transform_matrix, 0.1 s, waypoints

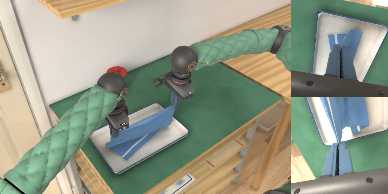R 612 -6 163, 12 0 -99, 99 -2 12, 2. L 617 250 163, 12 -1 -99, 99 -2 12, 2. Base. Camera 41 523 838, 63 -44 -64, -58 -82 -1
right matrix: 0.015 0.993 0.120 0.612 1.000 -0.016 0.002 -0.006 0.004 0.120 -0.993 0.163; gripper: 0.002
left matrix: 0.021 0.993 0.118 0.617 1.000 -0.020 -0.008 0.250 -0.005 0.118 -0.993 0.163; gripper: 0.002
base: 0.000 0.000 0.000

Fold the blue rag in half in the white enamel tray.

right matrix: 0.017 0.980 0.196 0.578 1.000 -0.017 0.002 -0.010 0.005 0.196 -0.981 0.242; gripper: 0.000
left matrix: 0.022 0.980 0.196 0.581 1.000 -0.022 -0.003 0.249 0.001 0.196 -0.981 0.243; gripper: 0.000
